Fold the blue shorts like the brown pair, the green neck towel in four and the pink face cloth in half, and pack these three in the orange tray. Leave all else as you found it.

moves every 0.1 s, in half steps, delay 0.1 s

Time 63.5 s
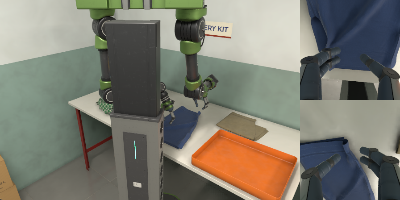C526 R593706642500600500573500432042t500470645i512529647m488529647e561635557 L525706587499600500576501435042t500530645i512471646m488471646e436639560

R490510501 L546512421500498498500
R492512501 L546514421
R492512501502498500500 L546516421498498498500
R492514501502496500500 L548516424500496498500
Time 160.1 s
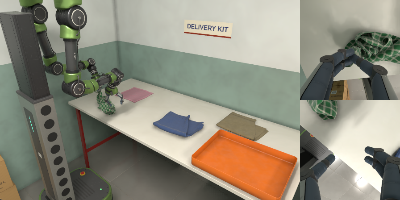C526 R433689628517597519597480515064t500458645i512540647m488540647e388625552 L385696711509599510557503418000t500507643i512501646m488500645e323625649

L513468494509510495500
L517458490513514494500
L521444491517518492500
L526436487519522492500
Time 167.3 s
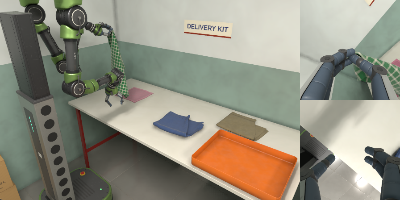C526 R433689628517597519597480515064t500458645i512540647m488540647e388625552 L423568703567509573533585458000t500507643i512502645m488500645e340622650

L498488498
hold
hold
hold
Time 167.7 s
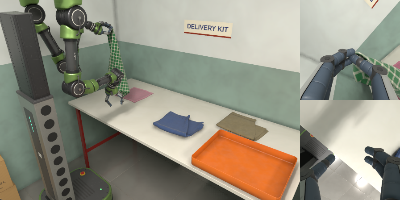C526 R433689628517597519597480515064t500458645i512540647m488540647e388625552 L423566703567507573535585460000t500507643i512502645m488500645e341622650

hold
hold
hold
hold
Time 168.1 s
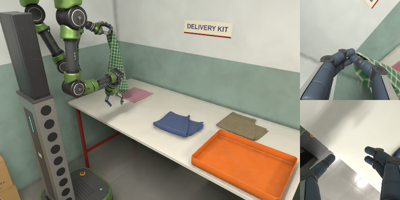C526 R433689628517597519597480515064t500458645i512540647m488540647e388625552 L423566703567507573535585460000t500507643i512502645m488500645e341622650

hold
hold
hold
hold
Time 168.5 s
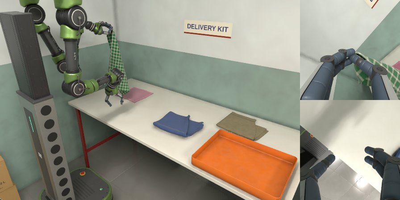C526 R433689628517597519597480515064t500458645i512540647m488540647e388625552 L423566703567507573535585460000t500507643i512502645m488500645e341622650

hold
hold
hold
hold
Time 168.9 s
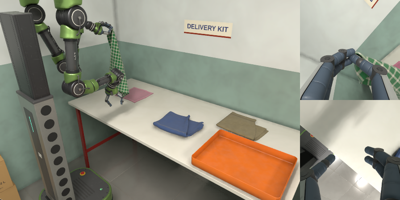C526 R433689628517597519597480515064t500458645i512540647m488540647e388625552 L423566703567507573535585460000t500507643i512502645m488500645e341622650

hold
hold
hold
hold
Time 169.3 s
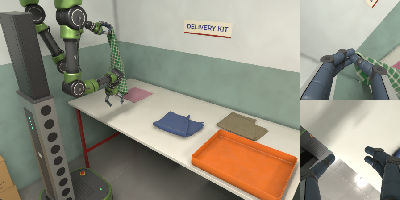C526 R433689628517597519597480515064t500458645i512540647m488540647e388625552 L423566703567507573535585460000t500507643i512502645m488500645e341622650

hold
hold
hold
hold
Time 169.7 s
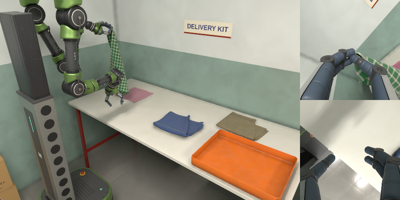C526 R433689628517597519597480515064t500458645i512540647m488540647e388625552 L423566703567507573535585460000t500507643i512502645m488500645e341622650

hold
hold
hold
hold
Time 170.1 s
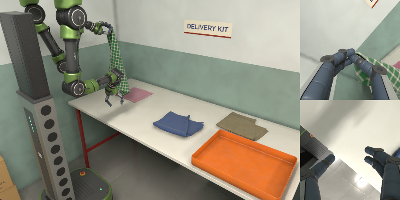C526 R433689628517597519597480515064t500458645i512540647m488540647e388625552 L423566703567507573535585460000t500507643i512502645m488500645e341622650

hold
hold
hold
hold
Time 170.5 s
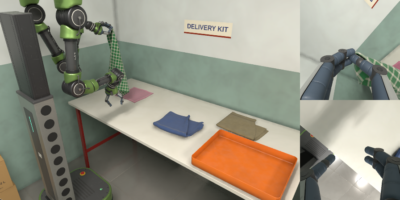C526 R433689628517597519597480515064t500458645i512540647m488540647e388625552 L423566703567507573535585460000t500507643i512502645m488500645e341622650

hold
hold
hold
hold
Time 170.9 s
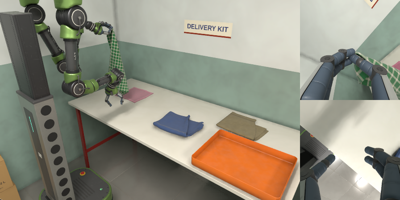C526 R433689628517597519597480515064t500458645i512540647m488540647e388625552 L423566703567507573535585460000t500507643i512502645m488500645e341622650

hold
hold
hold
hold
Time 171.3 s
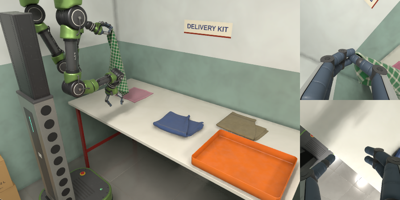C526 R433689628517597519597480515064t500458645i512540647m488540647e388625552 L423566703567507573535585460000t500507643i512502645m488500645e341622650

hold
hold
hold
hold
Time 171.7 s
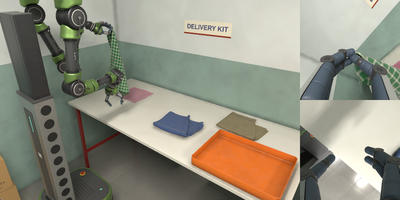C526 R433689628517597519597480515064t500458645i512540647m488540647e388625552 L423566703567507573535585460000t500507643i512502645m488500645e341622650

hold
R502496500502496498500t500497500i500503500m500503500
R506492503505492495500
R511488505509484489500
R517486508514480486500
R521482511518472484500
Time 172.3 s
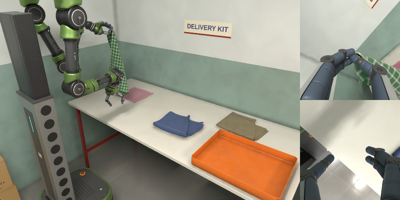C526 R434688629518596522596477519069t500456645i512542647m488542647e388625552 L423566703567507573535585460000t500507643i512502645m488500645e341622650

R525478513521468480500
R526476515521466478500
R526476517521466478500
R524476517521466478500
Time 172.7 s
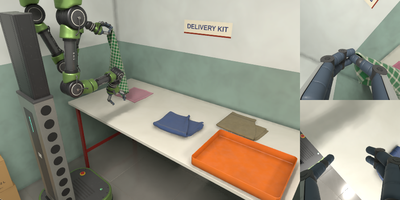C526 R439684631523590536588465532070t500456645i512543647m488542647e386625550 L423566703567507573535585460000t500507643i512502645m488500645e341622650

R524478517521466478500
R522478517521464477500
R524478517523464477500
R522478517523464479500
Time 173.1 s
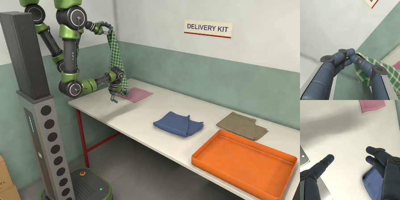C526 R443680635525582552575450543070t500456645i512543647m488542647e384624550 L423566703567507573535585460000t500507643i512502645m488500645e341622650

R522478517523464481500
R520480519523464481500
R520480519522464483500
R518480520522464483500
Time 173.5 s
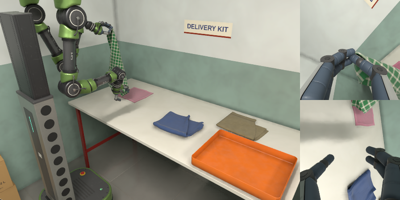C526 R447677638521571567558436550070t500456645i512543647m488542647e383624550 L423566703567507573535585460000t500507643i512502645m488500645e341622650

R518480520522464483500
R515480522524464483500
R515480522524462483500
R513482522522462483500
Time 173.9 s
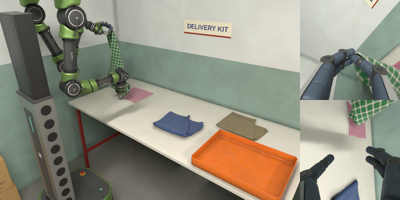C526 R450673642512559580540424551070t500456645i512543647m488542647e383625553 L423566703567507573535585460000t500507643i512502645m488500645e341622650

R513482522522462483500
R513482524522464483500
R511482524522464485500
R509482525522464483500
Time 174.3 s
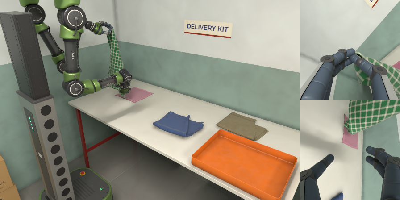C526 R452670647498548588521414547070t500456645i512543647m488542647e386625556 L423566703567507573535585460000t500507643i512502645m488500645e341622650

R509482525522464483500
R507484523522466485500
R505486521518470488500
R504490517513476490500
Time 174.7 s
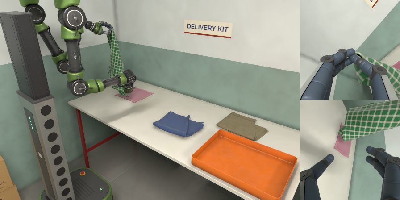C526 R454667651483537591503407538070t500456645i512543647m488542647e391626560 L423566703567507573535585460000t500507643i512502645m488500645e341622650

R500492512511484493500
R499494506507490495500
R498496502
hold
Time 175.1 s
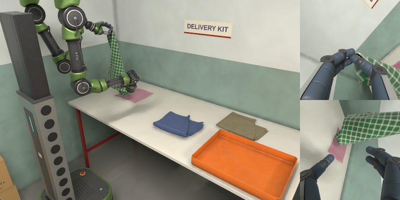C526 R454666654474531591495405531070t500456645i512543647m488542647e395626562 L424566703567507573535585460000t500507643i512502645m488500645e341622650

hold
hold
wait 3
R486502496502500500500
R474504495504498501500
